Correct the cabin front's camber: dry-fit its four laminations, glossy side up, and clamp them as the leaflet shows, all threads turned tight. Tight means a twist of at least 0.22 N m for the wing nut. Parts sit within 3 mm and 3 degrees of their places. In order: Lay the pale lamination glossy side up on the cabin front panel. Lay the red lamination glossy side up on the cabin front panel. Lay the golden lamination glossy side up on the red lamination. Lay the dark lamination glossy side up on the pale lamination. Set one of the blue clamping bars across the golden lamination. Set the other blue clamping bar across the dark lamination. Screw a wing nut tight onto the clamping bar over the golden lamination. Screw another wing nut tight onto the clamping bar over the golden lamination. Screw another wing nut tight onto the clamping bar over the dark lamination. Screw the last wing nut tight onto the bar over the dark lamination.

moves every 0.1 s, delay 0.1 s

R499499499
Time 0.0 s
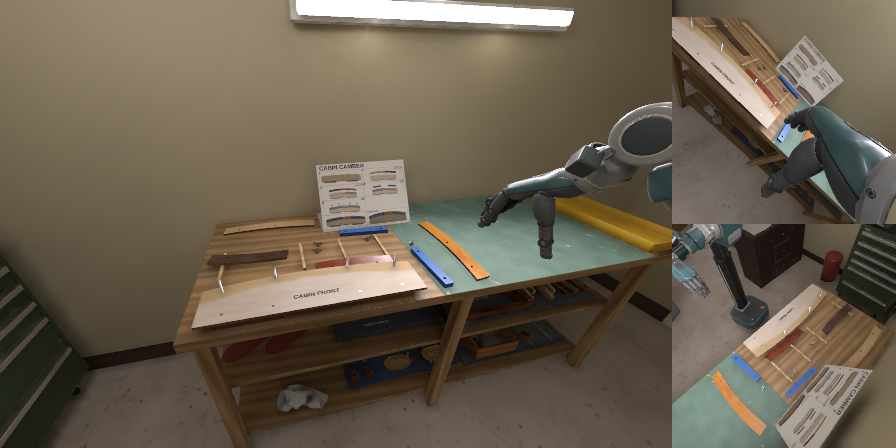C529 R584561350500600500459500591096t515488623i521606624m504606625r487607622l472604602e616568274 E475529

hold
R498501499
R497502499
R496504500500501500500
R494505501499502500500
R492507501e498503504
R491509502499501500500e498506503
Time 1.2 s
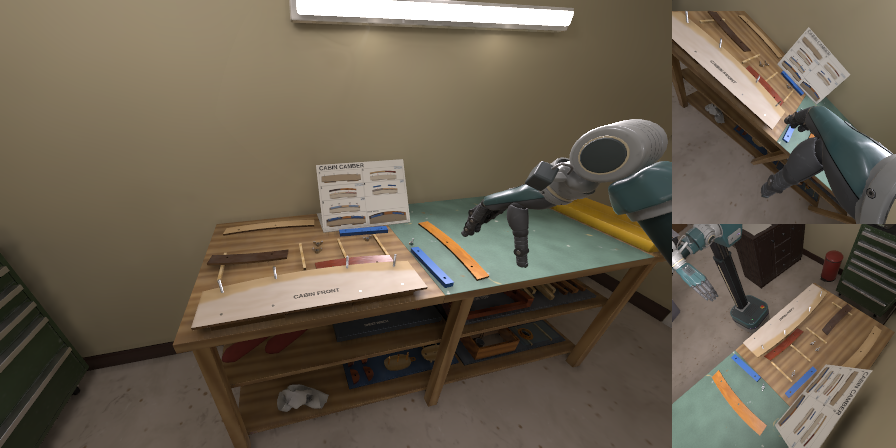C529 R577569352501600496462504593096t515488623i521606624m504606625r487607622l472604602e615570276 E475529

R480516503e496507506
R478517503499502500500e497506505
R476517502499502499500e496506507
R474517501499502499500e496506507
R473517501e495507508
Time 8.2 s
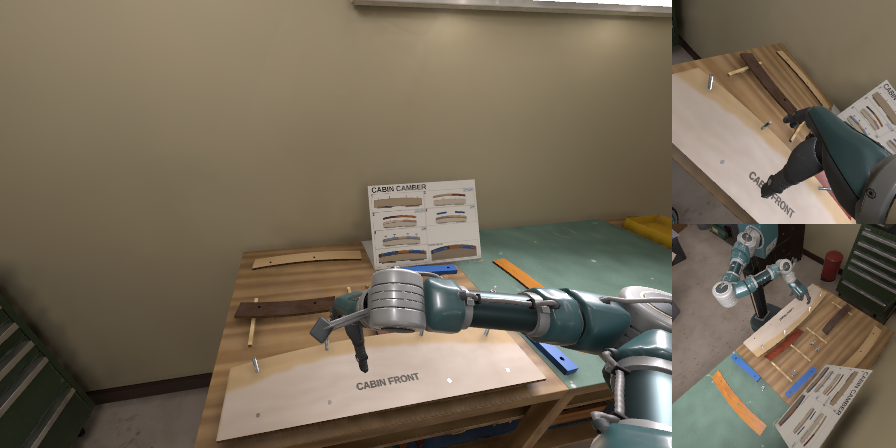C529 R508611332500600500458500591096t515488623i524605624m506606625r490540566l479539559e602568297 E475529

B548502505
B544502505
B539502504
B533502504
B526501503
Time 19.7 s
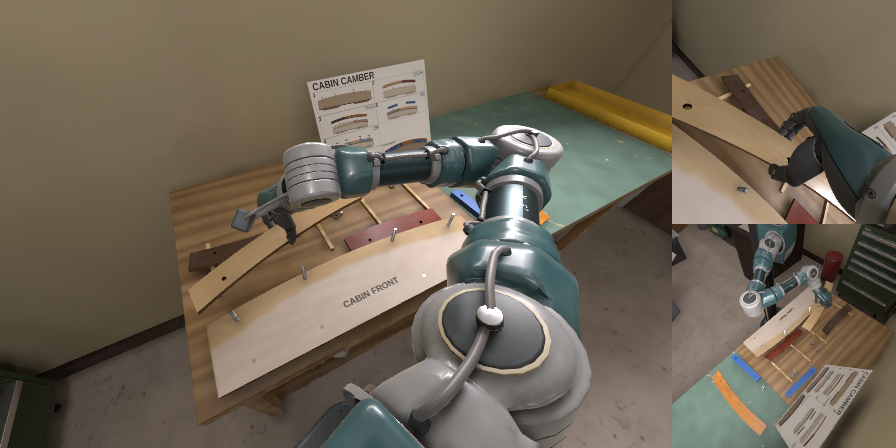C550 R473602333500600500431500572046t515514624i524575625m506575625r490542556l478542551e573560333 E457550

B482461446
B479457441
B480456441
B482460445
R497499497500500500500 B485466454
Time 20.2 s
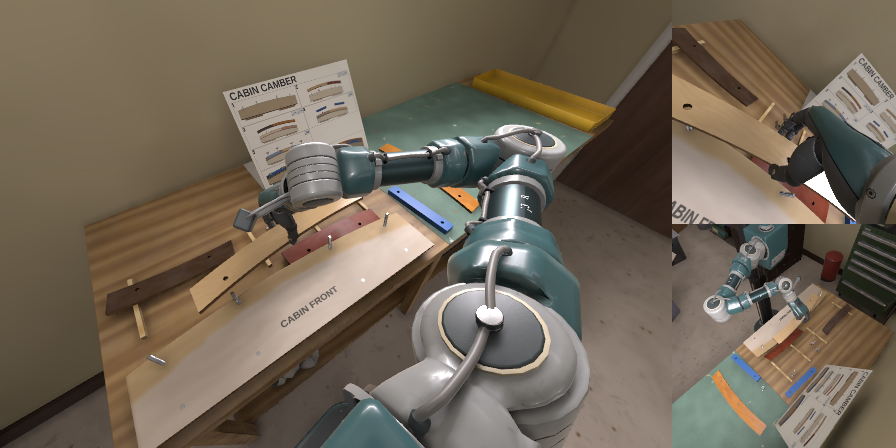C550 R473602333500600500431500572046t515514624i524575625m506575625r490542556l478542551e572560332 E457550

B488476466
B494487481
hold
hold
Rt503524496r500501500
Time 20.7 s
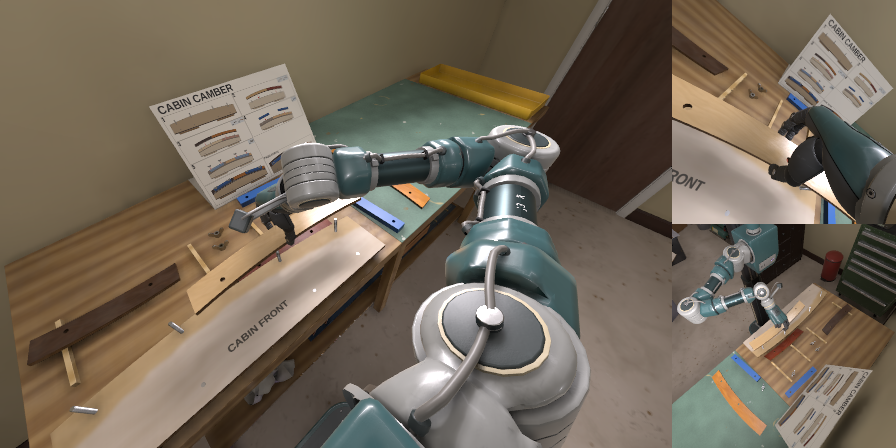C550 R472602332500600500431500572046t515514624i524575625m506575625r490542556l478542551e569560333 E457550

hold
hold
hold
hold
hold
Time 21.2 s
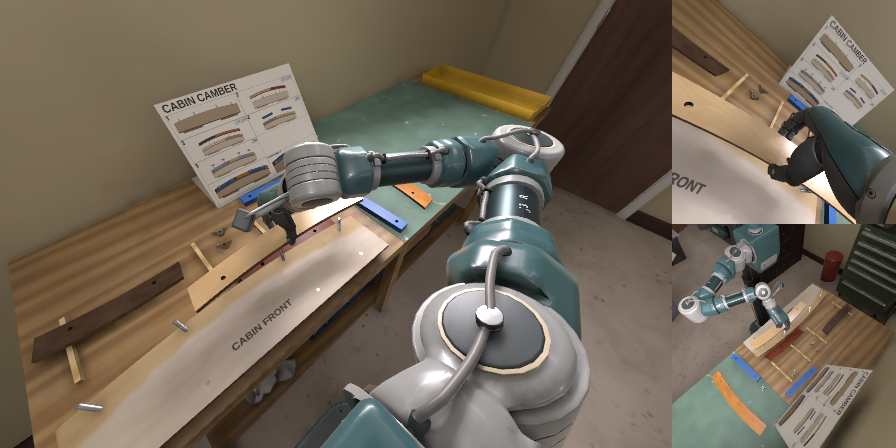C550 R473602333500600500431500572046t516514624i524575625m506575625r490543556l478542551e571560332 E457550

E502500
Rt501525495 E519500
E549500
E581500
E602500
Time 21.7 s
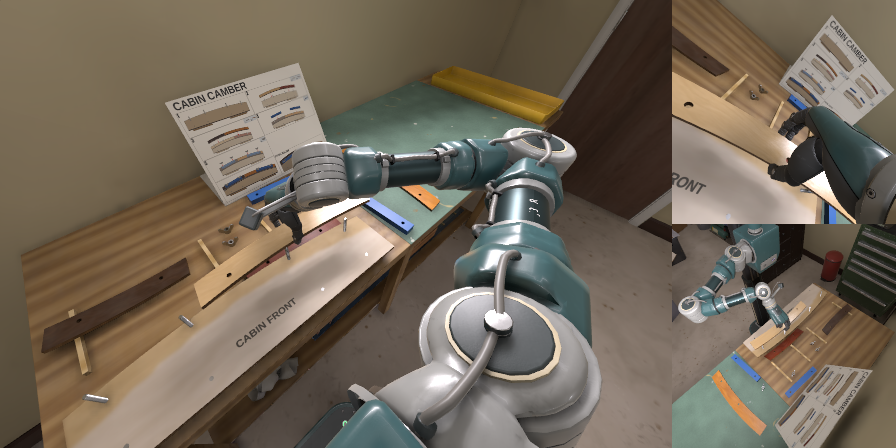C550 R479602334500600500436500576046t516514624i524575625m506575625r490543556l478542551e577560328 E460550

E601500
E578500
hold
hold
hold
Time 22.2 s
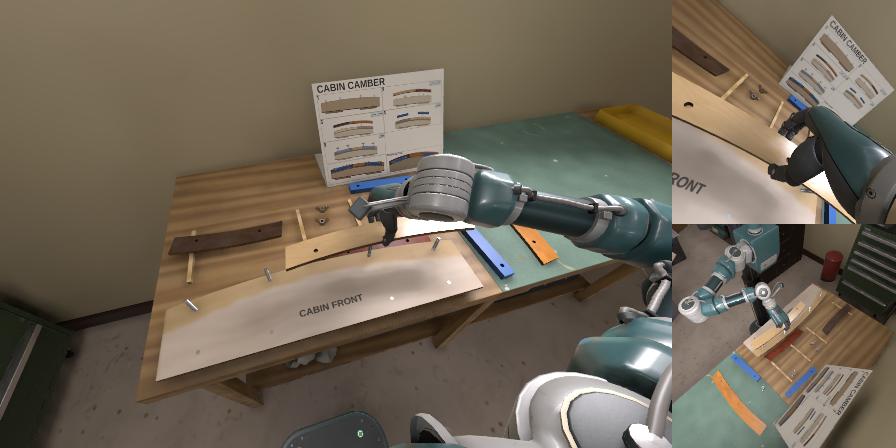C550 R526602334500600500475500597046t516514624i524575625m506575625r490543556l478542551e612560286 E486550

hold
hold
hold
Rt500525495
R494499498
R486499496
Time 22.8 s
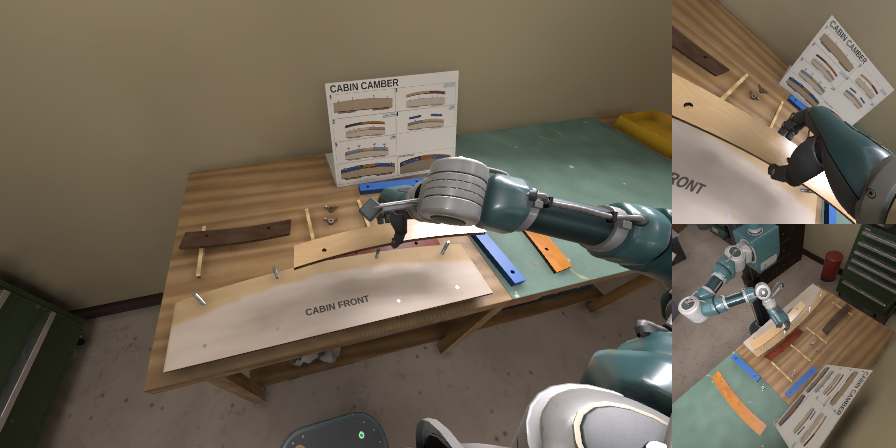C550 R529602334500600500477500597046t515514624i524575625m506575625r490543556l478542551e614560283 E487550

R474499495500499500500
R465499493500498500500
R456500492500497500500
R448500490500497500500
R441499489500496500500e448515545
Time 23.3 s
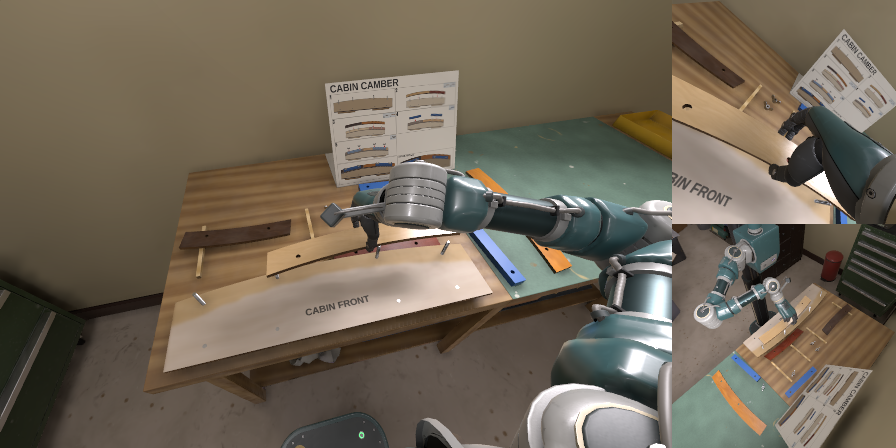C550 R513602331500600500474500597046t514514624i524575625m506575625r490543556l478542551e604565296 E487550

R438499488500496500500e441513542
R437499488501496500500e438510537
R437500487501496500500e436509531
R439503488500496500500e438508524
R444506489500496501500e444507516
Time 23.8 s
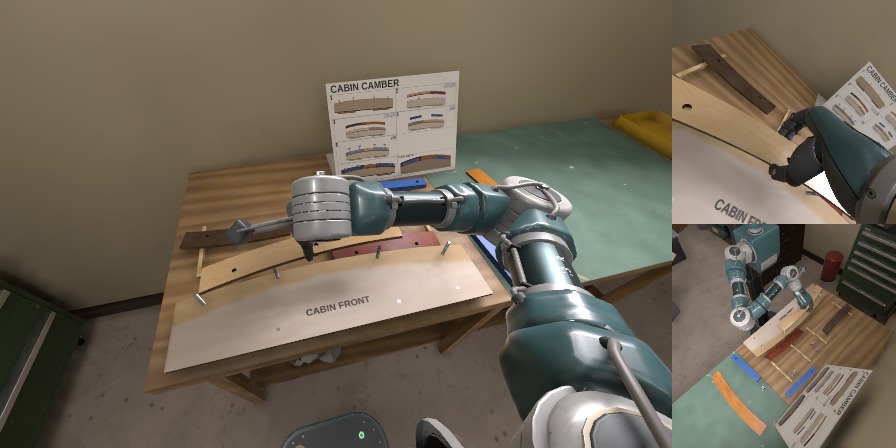C550 R482603325500600500468500595046t514514624i524575625m506575625r490543556l478542551e573572316 E487550

R453510490
R464515492
R476518495500499500500
R487518497t503524496m499488497
R495512498
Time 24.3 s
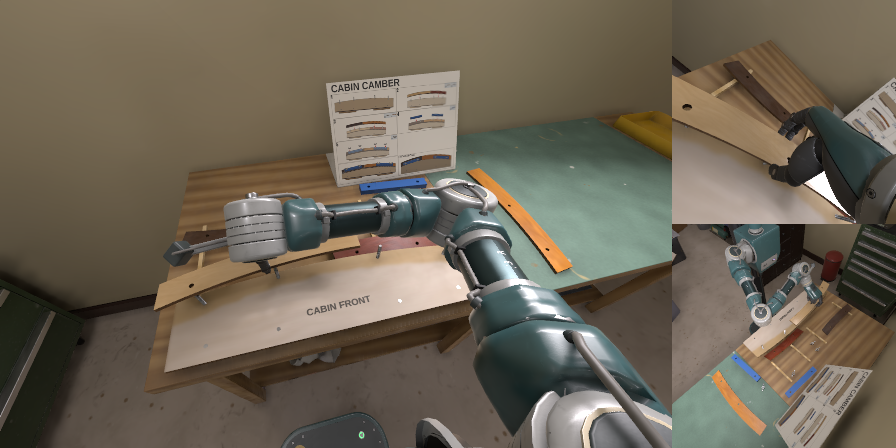C550 R463609322500600500464500593046t514514624i524575625m506575625r490543556l478542551e552577321 E487550

R499506499
hold
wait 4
Rt501525495i500488498
hold
hold
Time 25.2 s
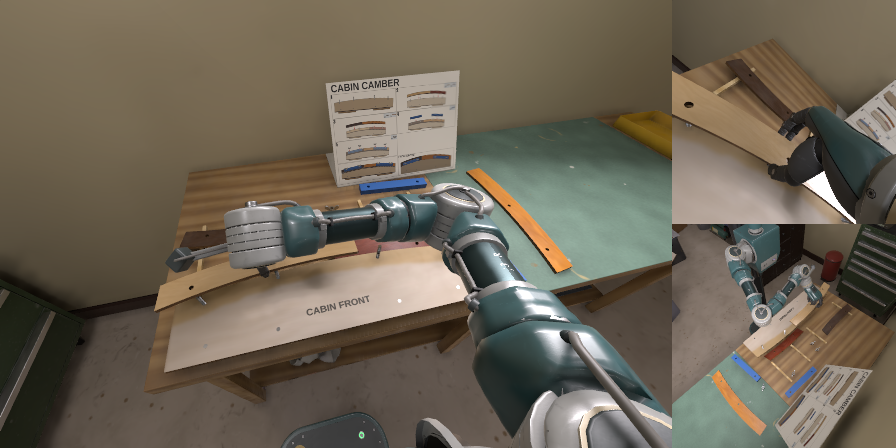C550 R463612322499600500464500593046t516514624i524575625m506575625r490543556l478542551e551578321 E487550

hold
hold
R499500499
hold
R499500499
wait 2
R498502498501500499500
R497505498
R497506498501500499500
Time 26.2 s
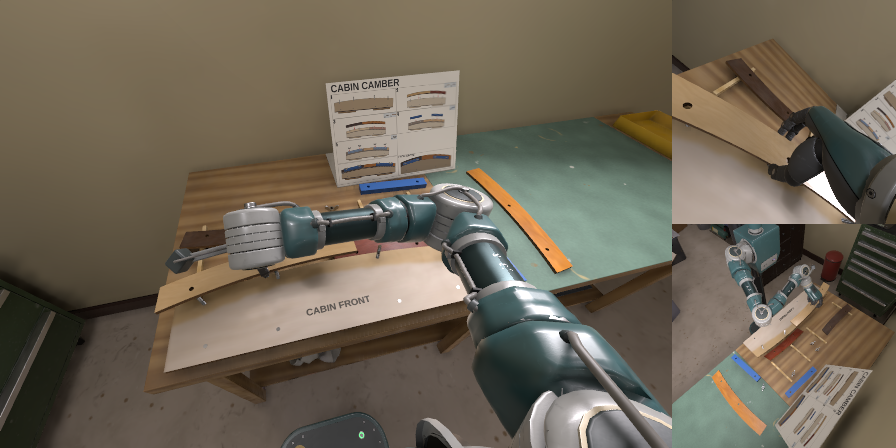C550 R462613322500600501464499593046t515514624i524575625m506575625r490543556l478542551e551579321 E487550

R498504499
R499503499
R500503499
R500503499
R499503499
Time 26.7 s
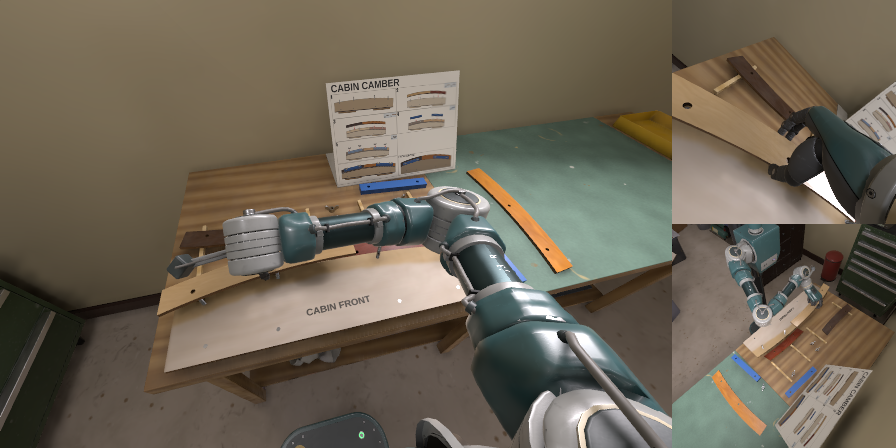C550 R462615322500600501464499593046t515514624i524575625m506575625r490543556l478542551e550580320 E487550

R499503499
R499504499500501500500
R500505499500501501500
R500505499
R500503499
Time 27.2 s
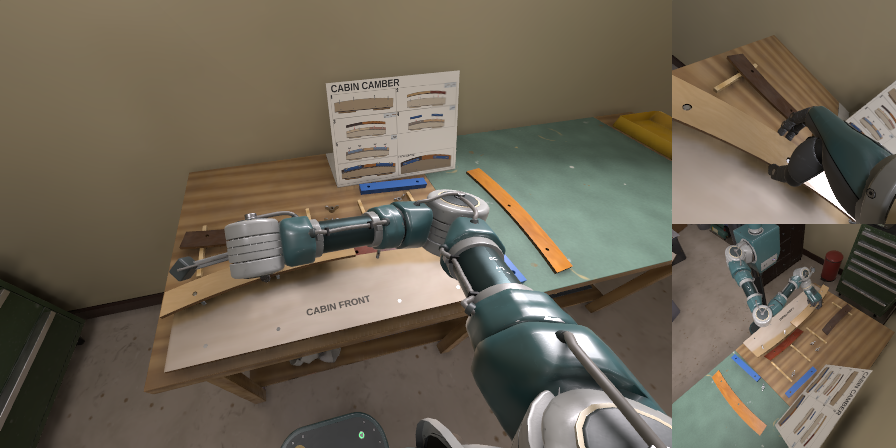C550 R462617321500600501465499594046t515514624i525575625m506575625r490543556l478542551e551581320 E487550

R499501499
hold
hold
R499505499
R498510499e502502499
R499516499e503504498
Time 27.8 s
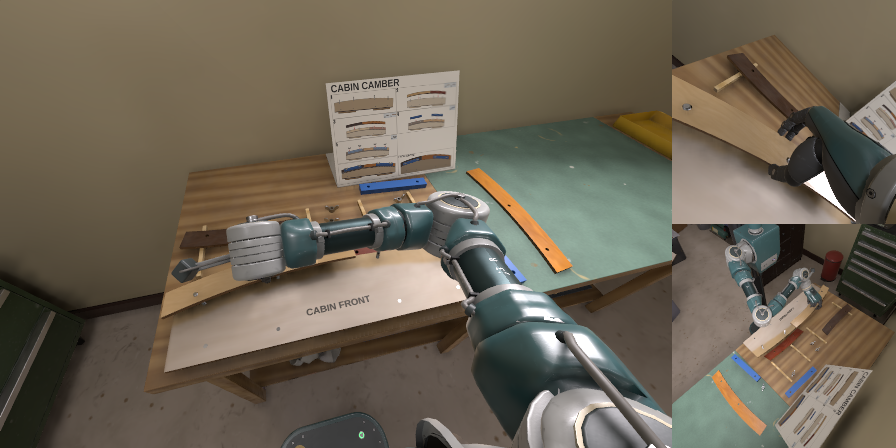C550 R462618322499600501465499594046t515514624i525575625m506575625r490543556l478542551e551582320 E487550

R499517499
R499517499
R499513500
R499508499
R499506500
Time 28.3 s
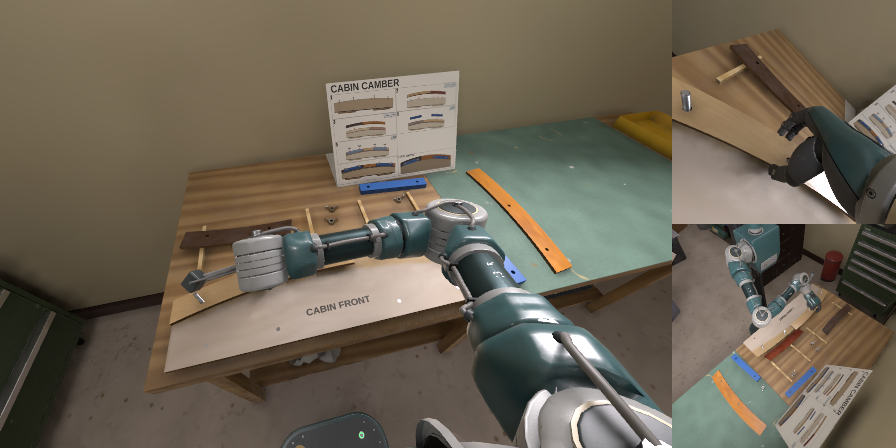C550 R462626322499600501465499594046t515514624i525575625m506575625r490543556l478542551e552585318 E487550

hold
hold
R499501499t502519497i498491498m500492497
Rt501507500i499497500m500497500
R499500499t500499500i500501500m500501500
Rt500499500i501502500m500502500
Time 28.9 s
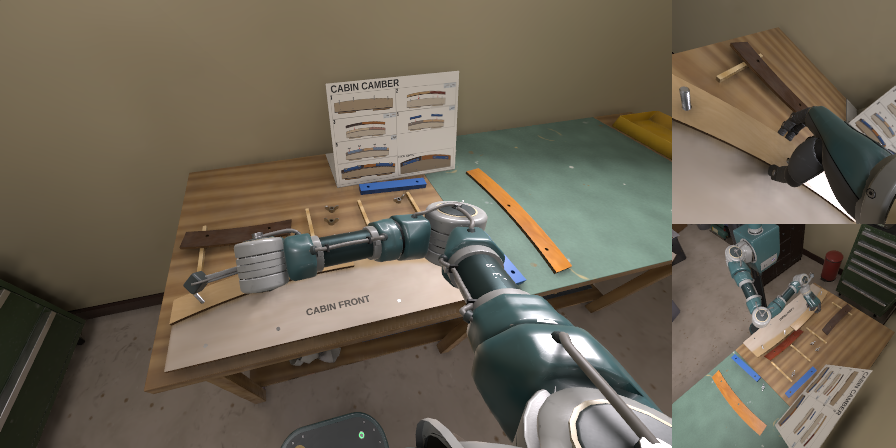C550 R461627322499600501465499594047t515513624i524575625m506575625r490543556l478542551e552586318 E487550

R499498499t500499500i501502500m500502500
R500493498t500499500i500503500m500503500
R500484498t500496500i500507500m500507500r500499501l500499501
R500478499t500492500i500511500m500511500r500500503
R499483499t500495500i500509500r500498506l500498503
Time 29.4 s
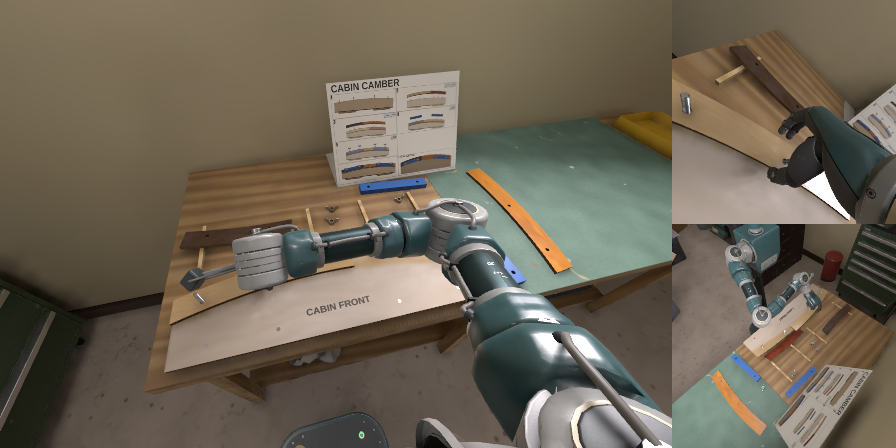C550 R462623322499600501465499594057t515509624i524581625m506581625r490543557l478542552e552584318 E487550

Rt500498500i499505500r500499503l501498506
Rr500498506l501499504
Rr500499505l500500503
R500499499t501502500i500499500m500499500l501499503
R506492502t501505500i500498500m500497500l501499502
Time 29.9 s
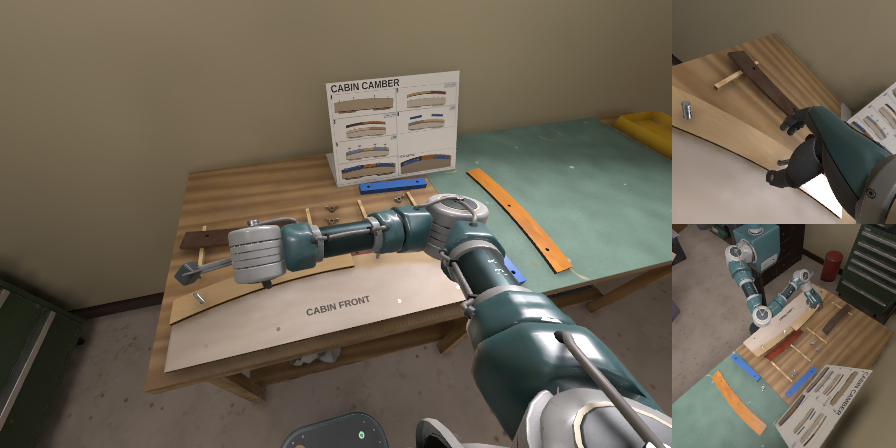C550 R462620322499600501465499594068t514505624i524588625m506588625r490540565l478540557e551583319 E487550

R513485506t500502500i500499500m500499500r500500501e515488502
R525485512501501500500l500500501e528486500
R535489516502502501500e540488495
R546494521502504501500t500499500
R551496523502504501500
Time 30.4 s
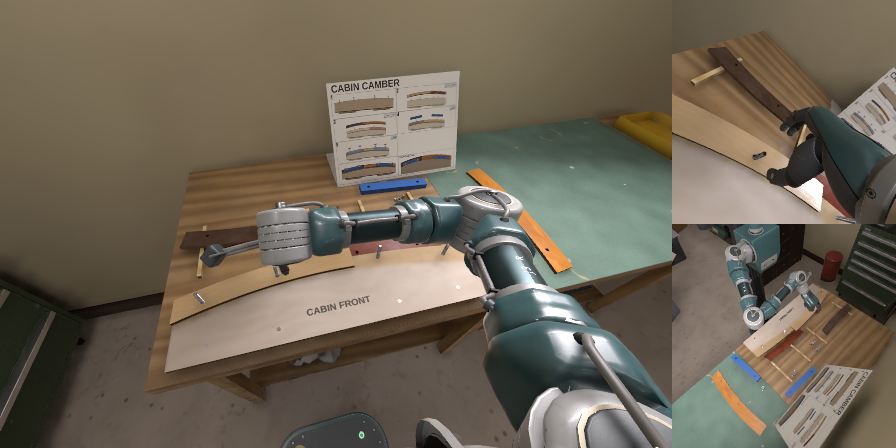C550 R473615327499600503467497594064t515508624i524587625m506587625r490540566l478539560e562578319 E487550

R554498524503505500500
R554499524503505500500e556486475
R554499525503505501500
R555499525504505501500
R555500524504505501500
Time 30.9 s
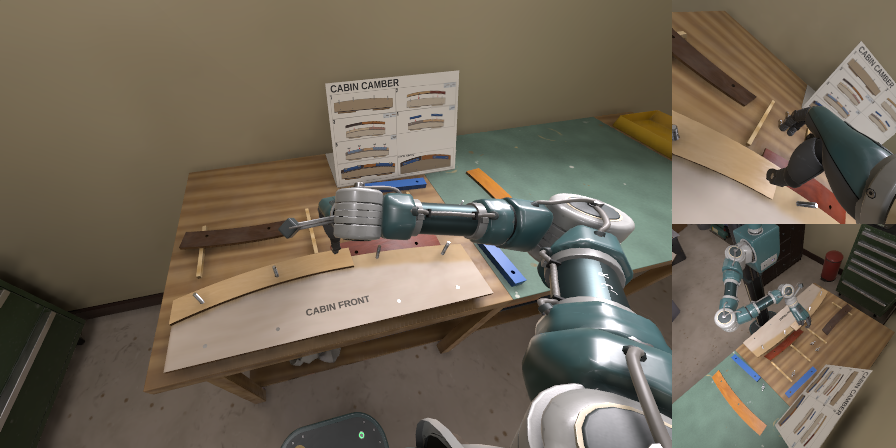C550 R501614341498600507475492596064t515507624i524587625m506587625r490540566l478539560e589573307 E487550

R553500524503505500500
R548503523502504500500
R542507520502503500500
R530516513502502500500
R518522508
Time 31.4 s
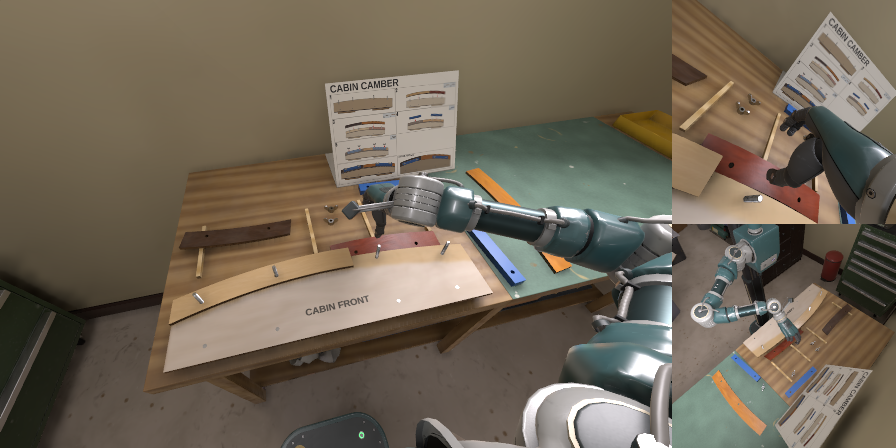C550 R525616353498599512482488598064t515507624i524587625m506587625r490540566l478539560e607567291 E487550

R507522503e503502495
R503517501e501501498
R500508499
R499503498
hold
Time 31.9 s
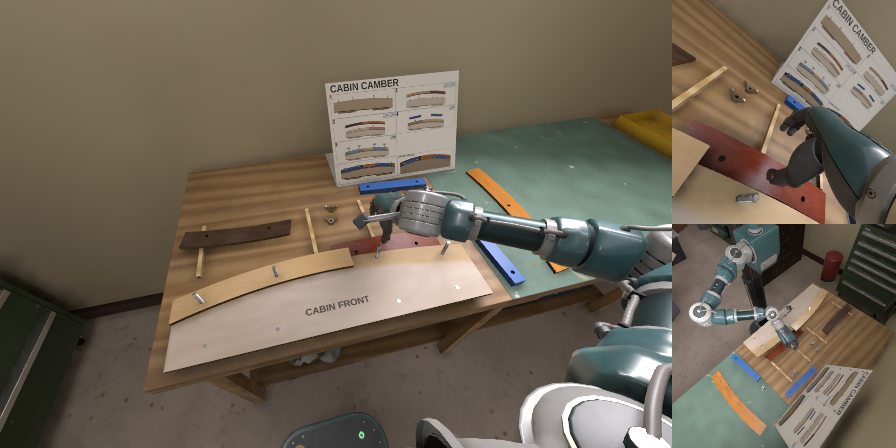C550 R529625355498599513482487598064t515507624i524587625m506587625r490540566l478539560e609568288 E487550

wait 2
R499506499
R499512500499500500500
R499515499
R499513499
R499511499
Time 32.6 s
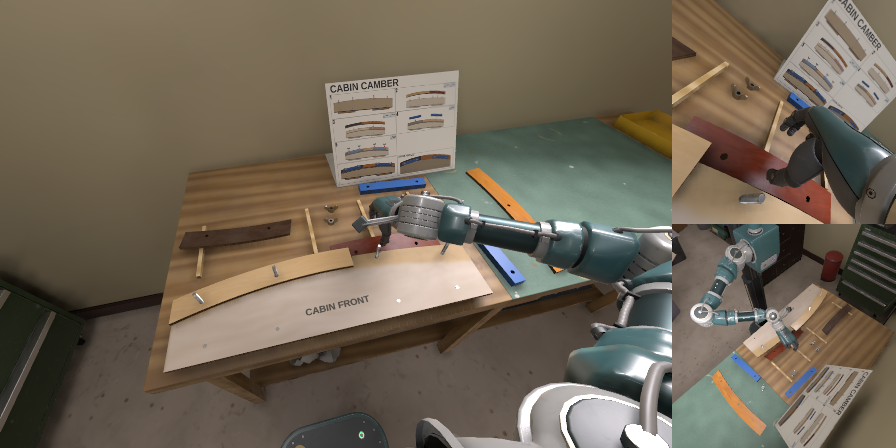C550 R529629355498599512482488598064t515507624i524587625m506587625r490540566l478539560e609569289 E487550

R499508499
R499505499
hold
hold
R500503500t501500500
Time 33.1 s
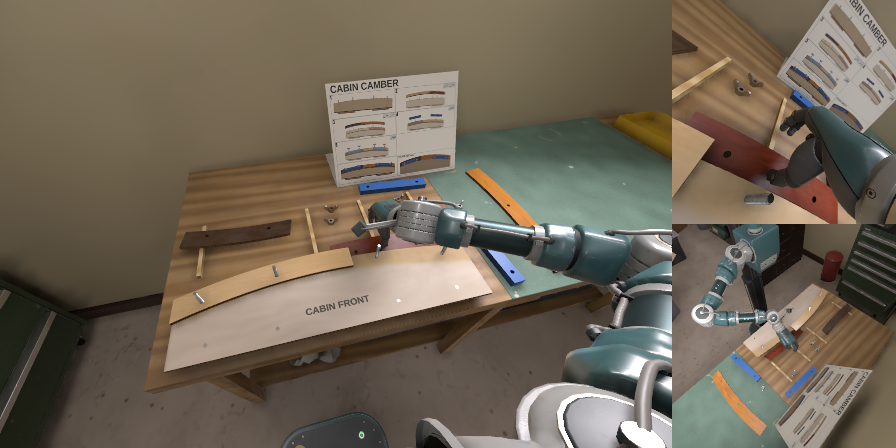C550 R528632355498599511482488598065t514507624i524587625m506587625r490540566l478539560e608570289 E487550

R500502501
R500501503
R500501505
R499500507
R499499507t501505501
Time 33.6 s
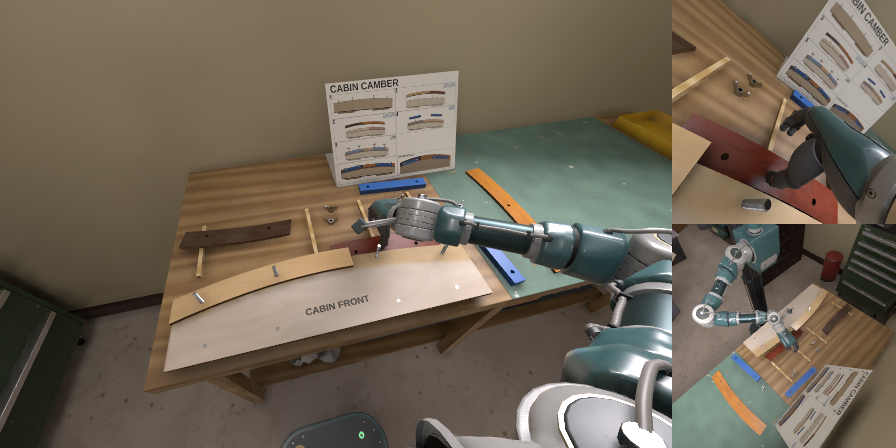C550 R528631357498599511482489598069t515503624i524587625m506587625r490540566l478539560e608570290 E487550

R499499507t500507501
R500499506t500509501
R500499504t500511501
Rt500511500
Rt500511500
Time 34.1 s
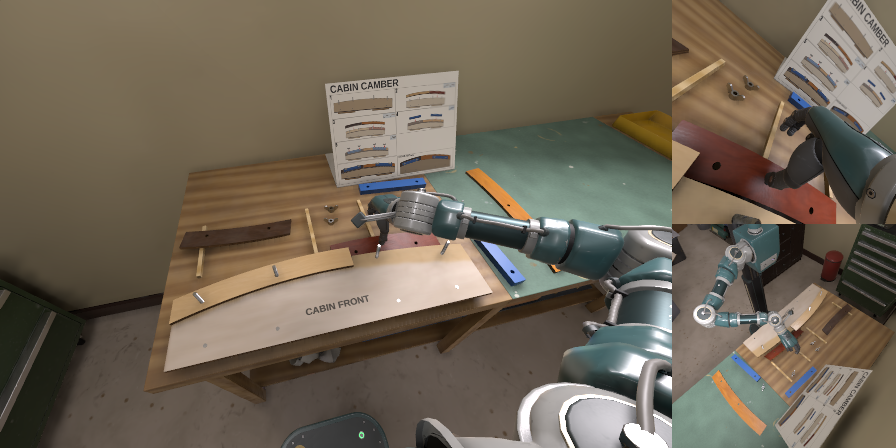C550 R529631360498599511482489598070t515502624i524587625m506587625r490540566l478539560e607571291 E487550

Rt500511500
R498500500t500510500
R494496497
R487491494
R477490489502500500500t500503500
R469493484503500500500t500495500e488506513
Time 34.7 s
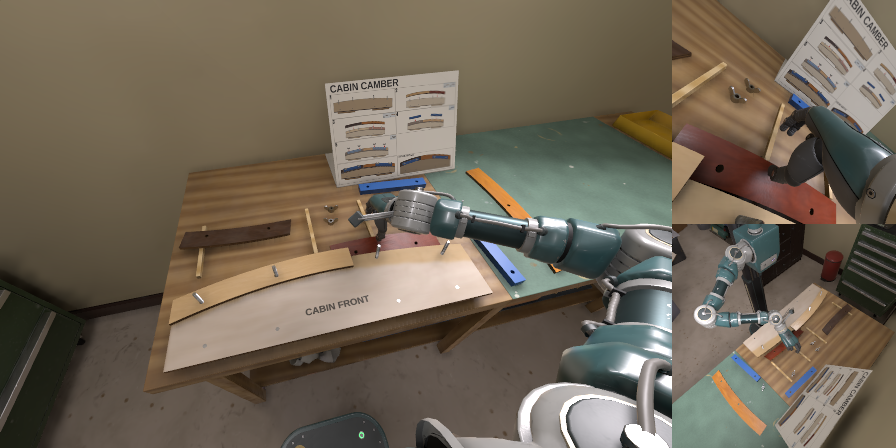C550 R526629359498599511482489598058t515513624i524587625m506587625r490540566l478539560e606571292 E487550

R467498482503500500500t500493500
R470500484503500500500
R479505489
R489510493
R497510497
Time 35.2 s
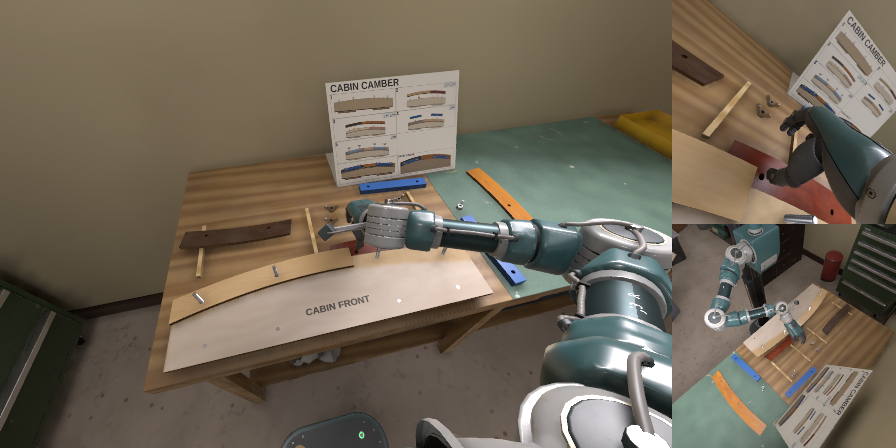C550 R512628352497599516482484597064t515507624i524587625m506587625r490540566l478539560e599576298 E487550

R499507498
R499505499
R499504498
hold
hold
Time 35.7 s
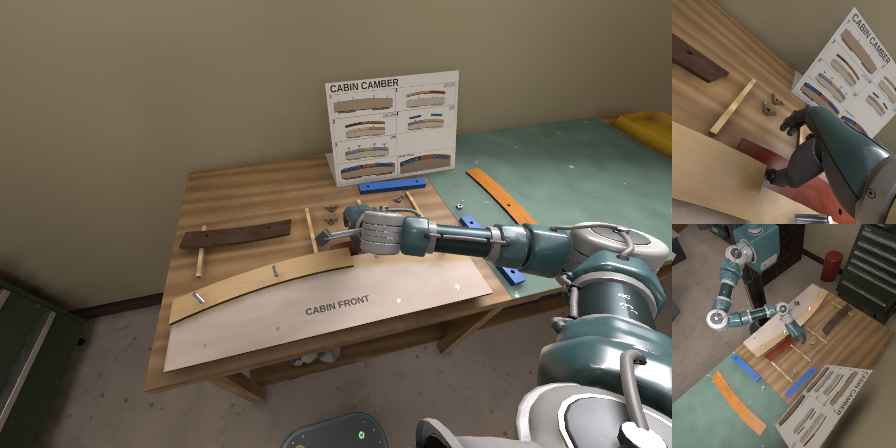C550 R512631352497599515482484597064t514507624i524587625m506587625r490540566l478539560e598577298 E487550

R500504501
R500504503501500500500t501499500
R500503505
R499503506
R499503508
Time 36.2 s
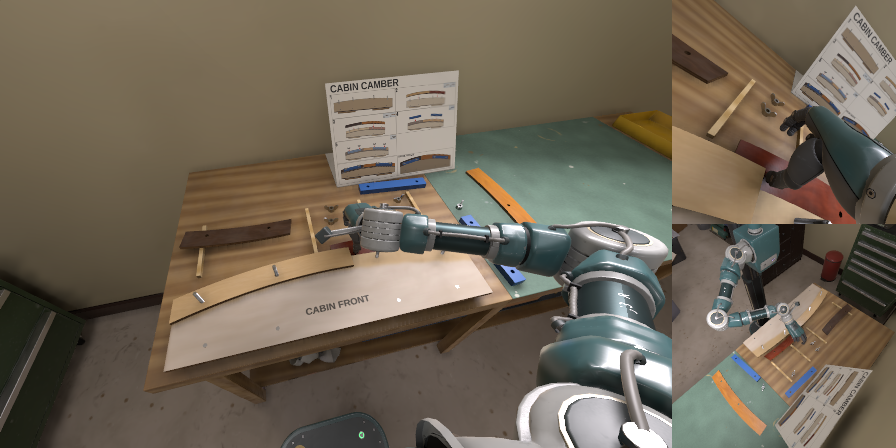C550 R511631353497599515482485597069t515503624i524587625m506587625r490540566l478539560e598577299 E487550

R500503509t501506501
R500503510t500508501
R500503510t499510501
Rt499512501
Rt498514501
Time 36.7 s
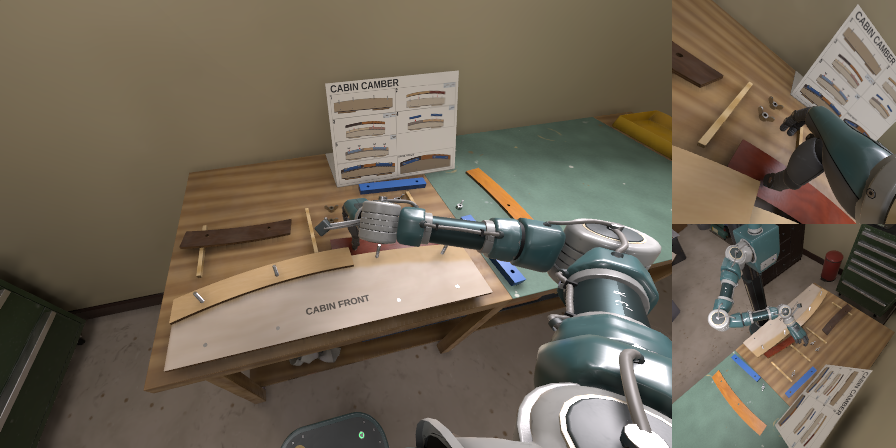C550 R511631357497599514482485597072t517499624i524587625m506587625r490540566l478539560e597577300 E487550

R501503502t498515501
Rt498516500
Rt498516500
Rt497516500
Rt498515500
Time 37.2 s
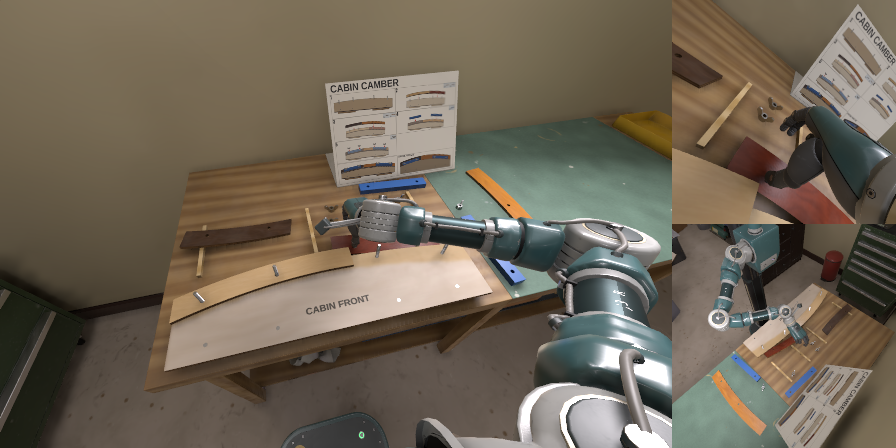C550 R511631357497599514482485597067t516504624i524587625m506587625r490540566l478539560e596577301 E487550

Rt498514499
hold
Rt499507499
Rt499505500
R500502502t499503500
R500502504t499502501
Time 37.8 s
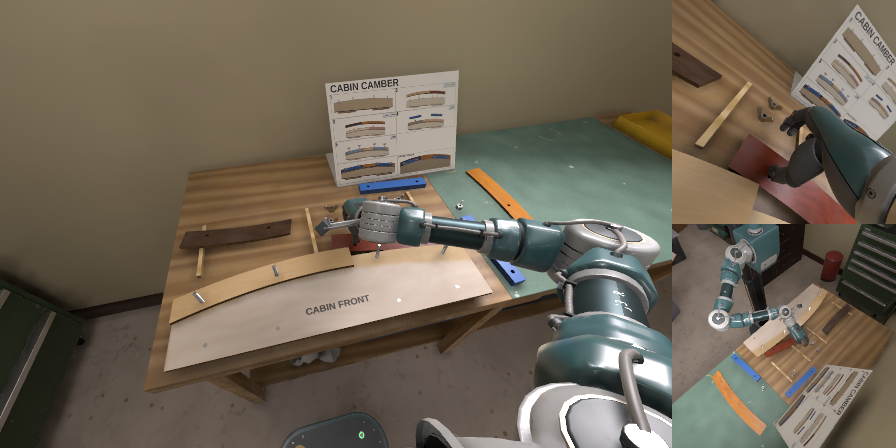C550 R511631357497599515482485597059t515513624i524587625m506587625r490540566l478539560e596577300 E487550

R500502506t499501501
R499502508t499502501
R499503510t499503500
R499503510
R500503511
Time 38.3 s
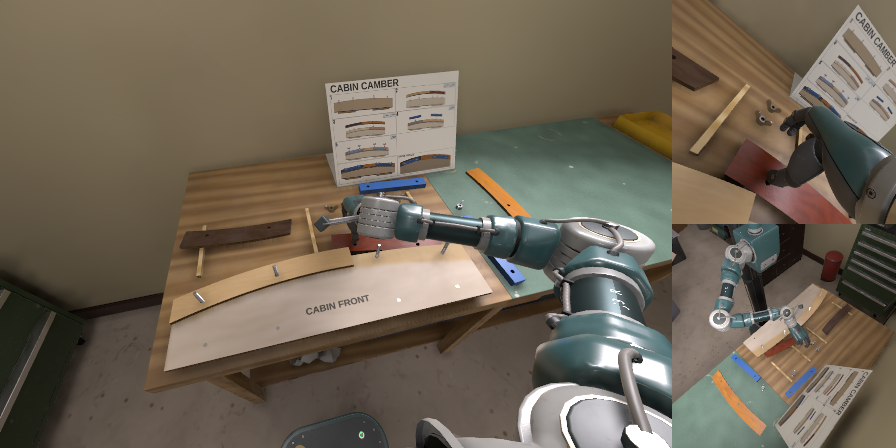C550 R511631360497599515482485597067t514504625i524587625m506587625r490540566l478539560e595577301 E487550

R500503510t500510500
R500503510t500512501
R500504508t501514501
R499505504t502511501
hold
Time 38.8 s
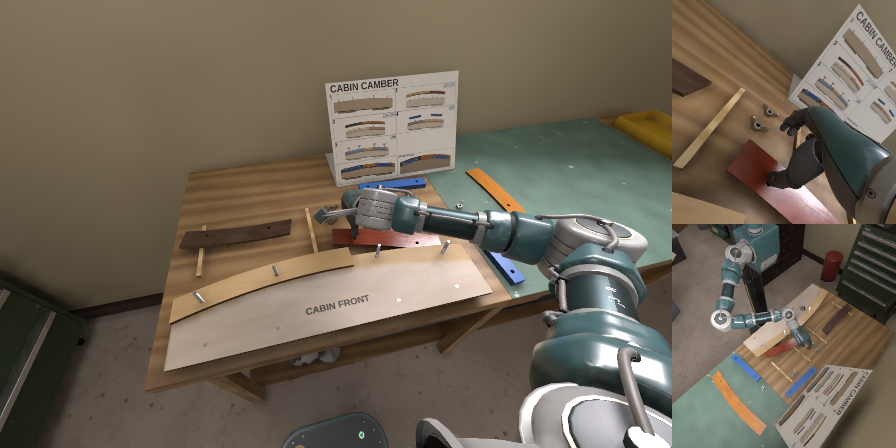C550 R510630364497599515482485597068t513504624i524587625m506587625r490540566l478539560e594577303 E487550

Rt503513500
hold
Rt504513500
R499504499t504512500e502498499
R499503496
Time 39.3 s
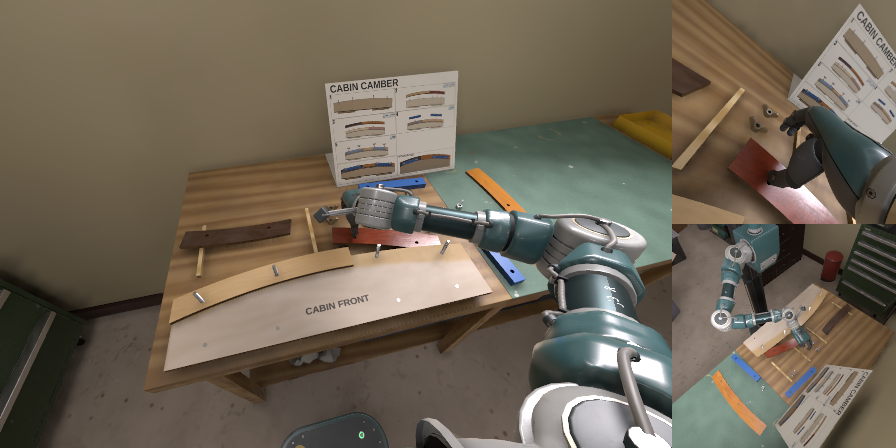C550 R510630365498599514482485597066t513506624i524587625m506587625r490540566l478539560e593577303 E487550

R499501495t505511500
R498498495
R498495497t505504500
R499491498t502500500
R502487499t501497501
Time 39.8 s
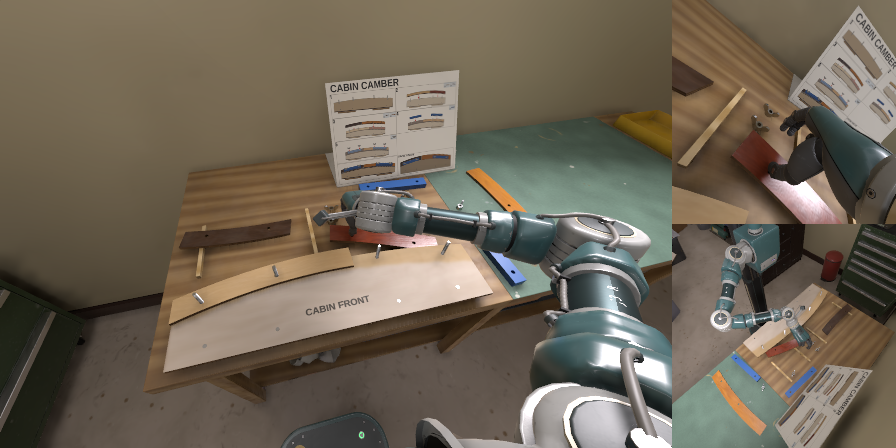C550 R510630362497599515482485597055t517517624i524587625m506587625r490540566l478539560e594576302 E487550

R505484499t500495501
R509484501t498493500
R511486502t497493500
R508491501
Rt499497500
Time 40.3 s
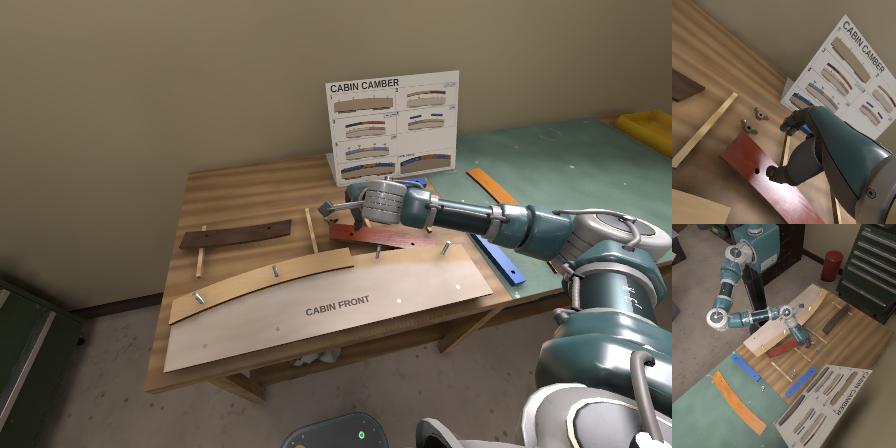C550 R513623363497599516482484597062t516510625i524587625m506587625r490540566l478539560e597573300 E487550

hold
hold
R508500494498504501500
R518500489495509502500
R526501485492515504500
R528502484490519505500
